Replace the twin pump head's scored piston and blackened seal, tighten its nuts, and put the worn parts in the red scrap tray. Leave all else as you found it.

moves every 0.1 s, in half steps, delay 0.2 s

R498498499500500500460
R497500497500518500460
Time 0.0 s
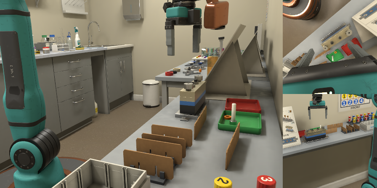C514 R532517438500600500574500568110

R499506491500548500460
R497512482500584500500
R499518477500614500500
R498522472500632500500
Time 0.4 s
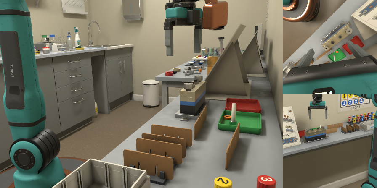C514 R532517437500600500582500558110

R499524470500642500460
R499524470500644500460
R499524468500646500476
R499524468500646500500
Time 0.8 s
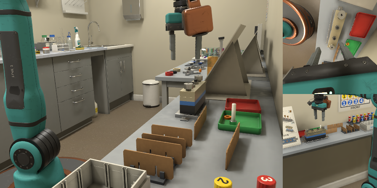C514 R532521433500600500600500493051

R499524468500648500500
R499526470500648500500
R499530468499648502500
R498544474499628502500
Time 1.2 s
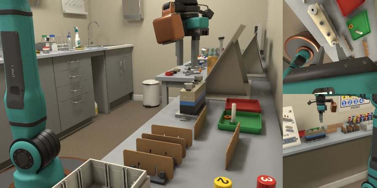C514 R533525428500600501566500425038

R498564480499596502500
R497572489500558500500
R498564493
R497546497
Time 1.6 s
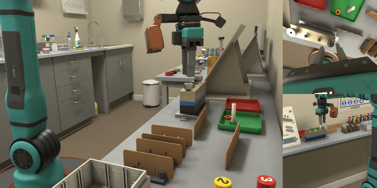C514 R533533424500600500506500400038

R498524499500504500500
hold
hold
hold
